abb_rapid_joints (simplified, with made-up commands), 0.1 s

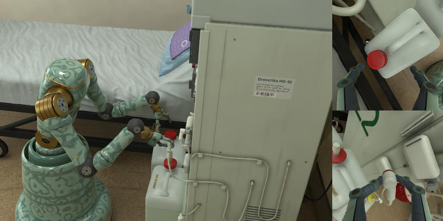R joints 43 11 -22 115 10 -79 44, 547 -69 487, 78 22 -58, 62 -36 70, 13, tips 0 -10 94, 0 14 96. L joints 30 14 6 106 14 -98 51, 473 257 354, 35 3 -94, -55 -80 -23, 72, tips 0 42 96, 0 -41 97. Torso joints 63. Camera 701 -1324 1441, -12 84 -53, 99 15 3
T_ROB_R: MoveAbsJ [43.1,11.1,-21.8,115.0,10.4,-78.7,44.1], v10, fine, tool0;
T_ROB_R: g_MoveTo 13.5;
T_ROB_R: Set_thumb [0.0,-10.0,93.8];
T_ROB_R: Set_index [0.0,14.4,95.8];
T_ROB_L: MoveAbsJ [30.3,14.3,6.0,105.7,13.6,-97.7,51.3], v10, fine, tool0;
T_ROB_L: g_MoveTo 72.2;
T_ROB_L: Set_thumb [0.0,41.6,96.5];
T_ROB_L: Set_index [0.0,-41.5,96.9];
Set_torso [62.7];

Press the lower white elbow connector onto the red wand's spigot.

T_ROB_R: MoveAbsJ [48.0,9.6,-24.5,110.9,13.8,-87.0,41.7], v200, fine, tool0;
T_ROB_R: g_MoveTo 0.0;
T_ROB_R: Set_thumb [0.0,20.6,68.1];
T_ROB_R: Set_index [0.0,-26.6,45.8];
T_ROB_L: g_MoveTo 71.9;
T_ROB_L: Set_thumb [0.0,42.3,96.0];
T_ROB_L: Set_index [0.0,-41.2,96.9];
